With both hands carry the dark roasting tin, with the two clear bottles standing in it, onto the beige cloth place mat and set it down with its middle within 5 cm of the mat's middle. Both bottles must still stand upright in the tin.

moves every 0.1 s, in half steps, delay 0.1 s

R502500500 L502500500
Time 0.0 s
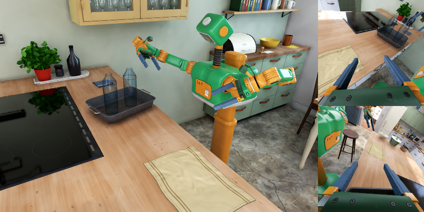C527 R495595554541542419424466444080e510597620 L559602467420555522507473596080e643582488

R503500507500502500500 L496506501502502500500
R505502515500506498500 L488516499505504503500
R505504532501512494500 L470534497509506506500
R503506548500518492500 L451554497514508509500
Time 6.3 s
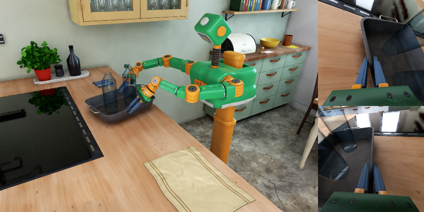C527 R437649592446553434433521571012e521608635 L460650531432573495450458576016e546612508

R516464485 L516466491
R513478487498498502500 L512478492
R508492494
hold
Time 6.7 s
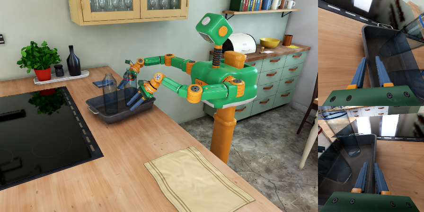C527 R439642590446552434433521571019e523607636 L462643529429571497452455576028e547610503

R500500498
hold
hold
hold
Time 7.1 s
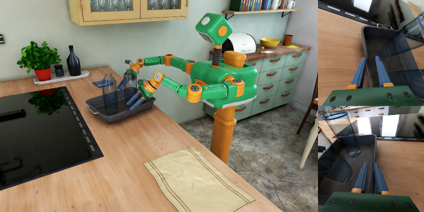C527 R439642590446552433433521571019e522607636 L462643530429571497452455576027e547610503

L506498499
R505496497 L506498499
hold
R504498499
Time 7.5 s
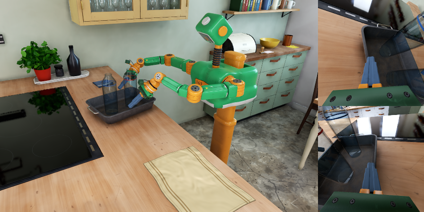C527 R439641590446552433433521571000e523607636 L462643530429571497452455576000e547610503

hold
R504498499500500500540 L504500499500500500540
R500496502500500500540 L507496497500500500540
R496494507500500500540 L510490494500500500540
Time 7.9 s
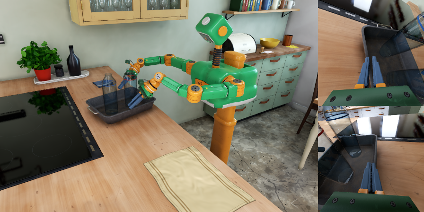C527 R439641590446552433433521571013e523607636 L462643529429571497452455576019e547610503

R496494507500500500538 L508490494500500500537
hold
L504498499
R504500499
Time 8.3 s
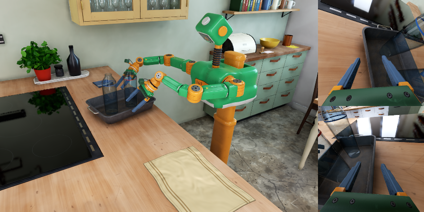C527 R438641591446552433433521571062e522607635 L463641529429571497452456576067e547609502

R508504502 L502504498498500502500
R511510505502500498500 L497510497495500505500
R515516507505502497500 L491516494490498510500
R516522510505504495493 L488518491482496514494
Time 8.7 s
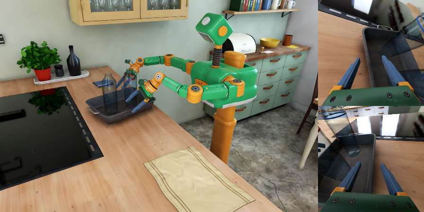C527 R439642592446553434433521571062e522607636 L462643528428569495453457577067e547610502

R520526511506504493500 L486522491482496516500e496508518
R522526511508502494491 L484524490482496514486e497502522
R522526513505502495500 L486524491488498509500e497506524
R520524513503502497496 L487524493495500505496e497510524
